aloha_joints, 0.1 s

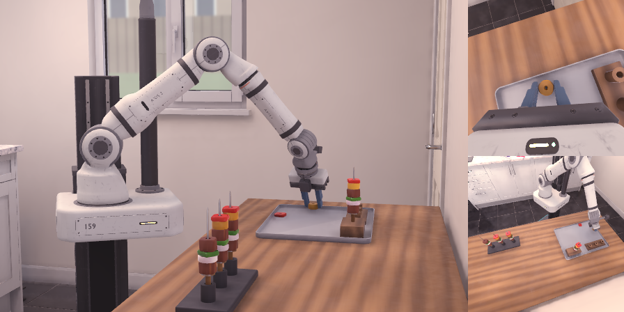R joints -83 45 95 49 33 83, 45 644 31, -38 31 -87, 65 76 -1, 32. Torso joints 510. Base. Camera 1973 -102 432, -96 25 -12, 25 97 0
[-1.451, 0.790, 1.654, 0.861, 0.577, 1.451, 0.29, 0.510, 0.000, 0.000, 0.000]

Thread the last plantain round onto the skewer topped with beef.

[-1.437, 0.720, 1.677, 0.812, 0.604, 1.513, 0.28, 0.510, 0.000, 0.000, 0.000]
